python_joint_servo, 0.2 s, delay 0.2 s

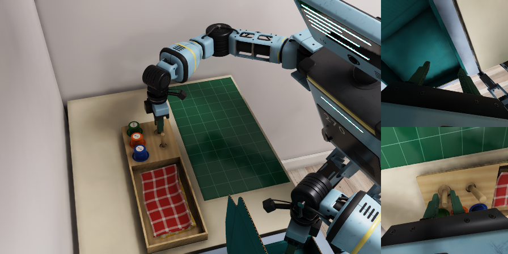R joints 108 59 -81 84 84 -89 32, 556 -423 69, 1 0 -100, 14 99 0, 28. L joints 118 47 -85 117 92 -94 -164, 451 196 130, 1 -1 -100, -81 -59 0, 69. Torso joints 382. Base. Camera 946 557 1066, -34 -64 -69, -89 46 1
right.servo_j([1.893, 1.036, -1.412, 1.469, 1.475, -1.550, 0.566])
right.gripper.move(0.028)
left.servo_j([2.068, 0.821, -1.482, 2.044, 1.599, -1.639, -2.862])
left.gripper.move(0.069)
torso.move(0.382)
base.move(0.000, 0.000, 0.000)

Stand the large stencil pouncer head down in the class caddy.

right.servo_j([1.935, 1.038, -1.385, 1.481, 1.490, -1.617, 0.573])
left.servo_j([2.068, 0.821, -1.482, 2.045, 1.599, -1.639, -2.862])
